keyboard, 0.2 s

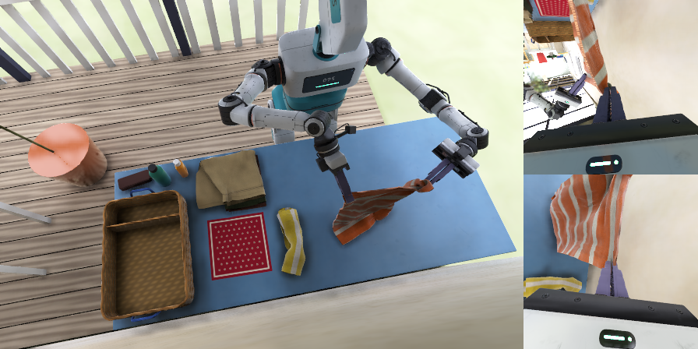R 246 871 270, 42 64 -64, 11 -74 -67, 3. L 497 871 315, -79 -3 -62, 62 0 -79, 3. Base. Camera 1296, -3 93 37, 100 3 0

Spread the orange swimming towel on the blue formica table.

R> a4 f17 w19 i3 q1 x3 L> a2 f18 w20 e4 l1 x3
